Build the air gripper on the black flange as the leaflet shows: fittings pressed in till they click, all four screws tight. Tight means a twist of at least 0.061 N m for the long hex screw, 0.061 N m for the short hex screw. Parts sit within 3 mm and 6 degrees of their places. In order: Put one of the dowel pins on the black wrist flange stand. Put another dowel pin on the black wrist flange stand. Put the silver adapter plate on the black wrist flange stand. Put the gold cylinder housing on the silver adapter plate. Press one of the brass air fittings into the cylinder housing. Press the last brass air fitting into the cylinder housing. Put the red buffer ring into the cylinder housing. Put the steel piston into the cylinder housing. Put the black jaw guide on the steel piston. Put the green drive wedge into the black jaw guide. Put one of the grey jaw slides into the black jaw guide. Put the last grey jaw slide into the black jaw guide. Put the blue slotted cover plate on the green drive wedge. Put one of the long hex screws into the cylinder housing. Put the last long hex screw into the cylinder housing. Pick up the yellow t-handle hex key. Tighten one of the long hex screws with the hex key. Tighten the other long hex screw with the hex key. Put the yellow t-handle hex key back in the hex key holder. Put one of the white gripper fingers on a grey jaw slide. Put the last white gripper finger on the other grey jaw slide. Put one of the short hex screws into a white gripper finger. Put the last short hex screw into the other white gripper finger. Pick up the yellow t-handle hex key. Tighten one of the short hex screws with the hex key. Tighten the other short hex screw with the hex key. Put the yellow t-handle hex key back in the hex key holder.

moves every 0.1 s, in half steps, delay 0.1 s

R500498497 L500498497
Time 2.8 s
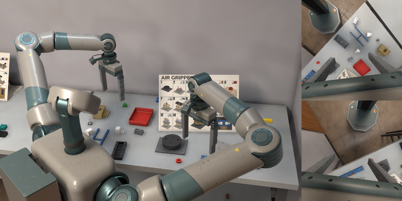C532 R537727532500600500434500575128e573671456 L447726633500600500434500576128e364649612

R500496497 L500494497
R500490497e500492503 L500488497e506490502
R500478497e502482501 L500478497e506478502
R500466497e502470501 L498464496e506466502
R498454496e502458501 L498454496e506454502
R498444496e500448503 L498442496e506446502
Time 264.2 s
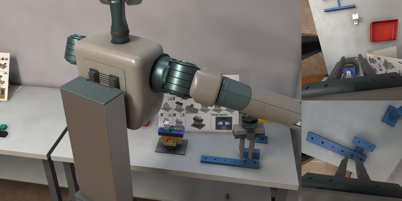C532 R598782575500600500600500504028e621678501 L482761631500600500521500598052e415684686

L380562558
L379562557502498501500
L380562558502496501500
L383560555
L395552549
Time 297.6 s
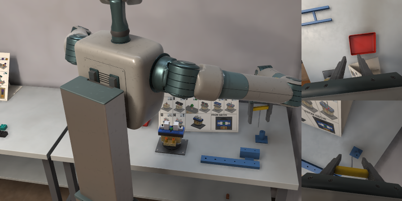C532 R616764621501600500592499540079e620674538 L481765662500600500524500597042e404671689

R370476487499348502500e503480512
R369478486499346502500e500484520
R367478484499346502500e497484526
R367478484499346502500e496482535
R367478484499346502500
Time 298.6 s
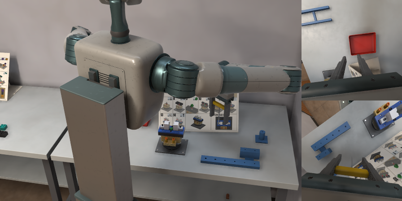C532 R567756617500600500425500566079e618667552 L480765663500600500524500597042e404671689

R369478486500346500500
R369478486499346502500
R370478484499346502500
R370478484498346499500
R374478485500350500500
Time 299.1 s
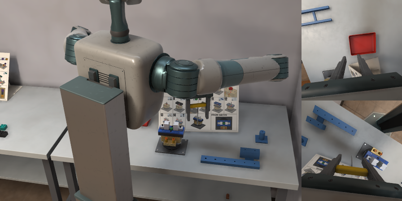C532 R542752614500600500406500467079e611663570 L480765663500600500524500597042e404671689

R392482486500372500500
R417486488500400500500
R449490490500438500500
hold
R491496495499488502500
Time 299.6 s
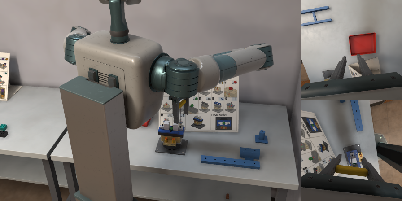C532 R526750613501600500446501416079e602659583 L480765663500600500524500597042e404671689

R498498496
hold
hold
R500506497
R501514498
R501518498
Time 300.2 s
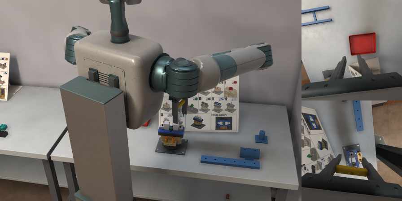C532 R526750613500600500446500416079e602660583 L480765663500600500524500597042e404671689

R501516498501508498500
R500512497503548500500e502518494
R500508497503596500500e501534488
R501508496502636501500
R500508497500654503500
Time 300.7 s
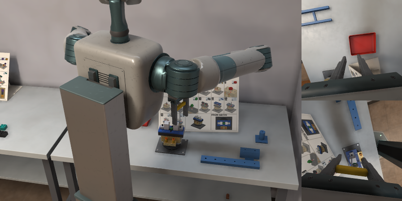C532 R526752613501600501424501435079e602664582 L480765663500600500524500597042e404671689

R498508496500660503500
R498508496499662502500
R498508496500664503500
R498508496500664503500
R498508496500664503500
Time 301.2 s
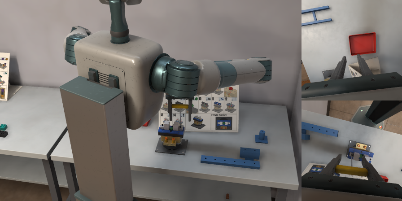C532 R526752613501600501407501536079e602676577 L480765663500600500524500597042e404671689

R498508496500664503500
R498508496500664503500
R498508496500664503500
R498508496500664503500
R498508496500664503500
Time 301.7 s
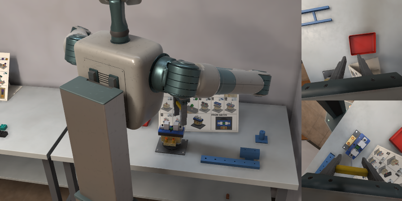C532 R526752613501600500491500600079e600688573 L480765663500600500524500597042e404671689

R498508496500664503500
R500508497500664503500
R500508497502664501500
R500506497502664501500
R501506496502664501500
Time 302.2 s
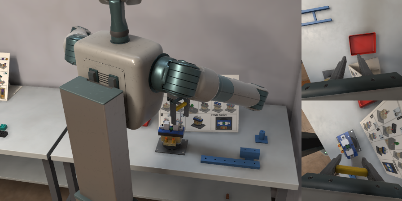C532 R526753613500600500585500553079e595702567 L480765663500600500524500597042e404671689

R501506496502664501500
R501506496502664501500
R499506494499664502500
R499508494499662502500e459558475
R498508496500660503500e474538482
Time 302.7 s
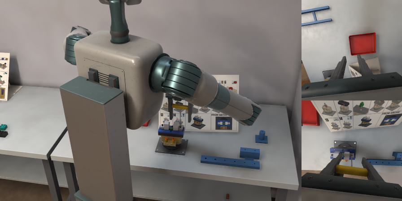C532 R526753613501600501585500447079e587715562 L480765663500600500524500597042e404671689

R498506496502656501500e487518490
R501504496500652500500e497506495
R500504497500618500500e500502497
R500504497500572500500
hold
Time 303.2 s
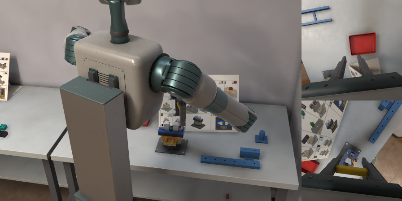C532 R526753613500600500504500400079e585717561 L480765663500600500524500597042e404671689

hold
hold
hold
R500496497
R500490497502492501500e512484507
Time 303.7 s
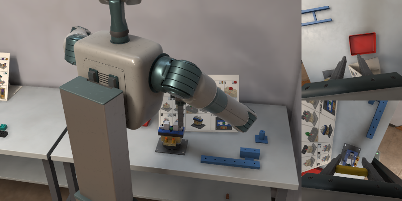C532 R526753613501600500495500400079e585717561 L480765663500600500524500597042e404671689

R498488499502450501500
R498488499502402501500
R500494497500364500500
R500496497499346502500
R500498497499340502500
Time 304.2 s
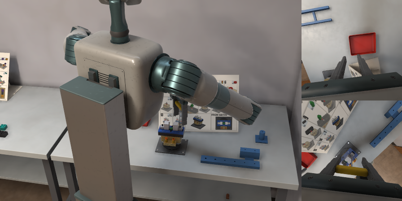C532 R526752613501600500554500416079e591708565 L480765663500600500524500597042e404671689

R501498498499338502500
R500498497500336500500
R501498496500336500500
R501498496500336500500
R501498496500336500500
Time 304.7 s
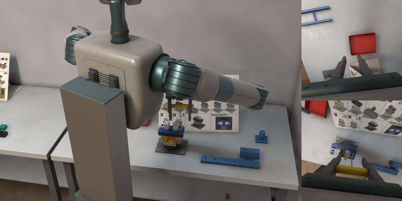C532 R526752613500600500597499523079e598695570 L480765663500600500524500597042e404671689

R500498497500336500500
R500498497500336500500
R500498497499336502500e516430525
R501498496499336502500
R501498496500336500500
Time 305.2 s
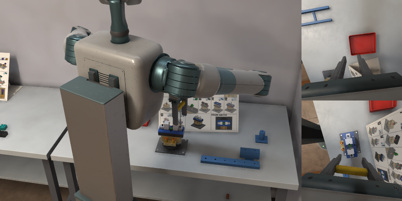C532 R525752613500600500532500595079e601682575 L480765663500600500524500597042e404671689

R501500496500336500500
R500500497500336500500
R500498497500336500500
R500498497500336500500
R501498496500336500500
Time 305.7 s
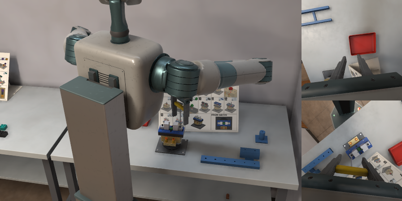C532 R525752613500600500429499570079e602671579 L480765663500600500524500597042e404671689

R502498497500336500500e497438523
R502498497501336498500
R501498498501336498500
R500500497500344500500
R500504497498386499500
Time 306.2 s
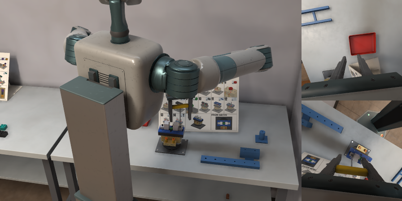C532 R526752613500600500406500467079e601659584 L480765663500600500524500597042e404671689

R501508496500442500500
R502508497500524500500
R501508496500590500500
R501508496500636500500
R501508496500656500500e503558480
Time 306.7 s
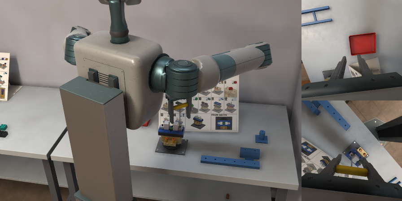C532 R525752613500600500403500478079e601661583 L480765663500600500524500597042e404671689

R501508496500664500500
R500508497500666500500
R500508497499666502500
R500508497500666503500
R500508497500666503500
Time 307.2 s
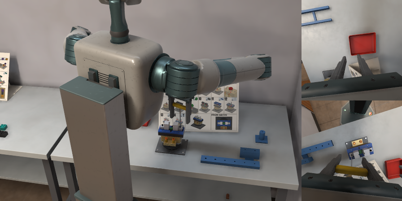C532 R526752613501600500436501577079e602672579 L480765663500600500524500597042e404671689

R500508497502668501500
R500508497502668501500
R500508497502668501500e494566469
R500508497502668501500e492566468
R500508497502668501500e489566469
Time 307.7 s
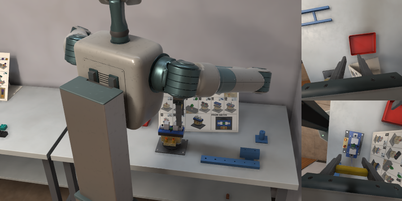C532 R526752613501600500542500591079e600684574 L480765663500600500524500597042e404671689

R500508497502668501500
R500508497502668501500
R501508498502668501500
R501508498502666501500
R501510498503666500500
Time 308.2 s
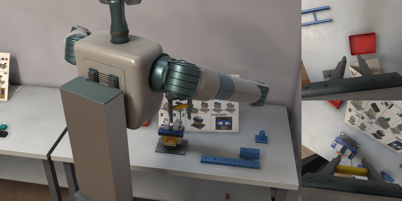C532 R526752613500600499600500502079e597697569 L480765663500600500524500597042e404671689

R500510497503668500500
R500508497503668500500
R500508497502668501500
R500510497502668501500
R500510497502660501500e455568470
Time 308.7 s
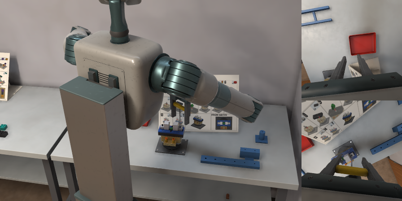C532 R526753613500600500545500411079e589712563 L480765663500600500524500597042e404671689

R499506494500618500500
R501504496500570500500
hold
hold
hold
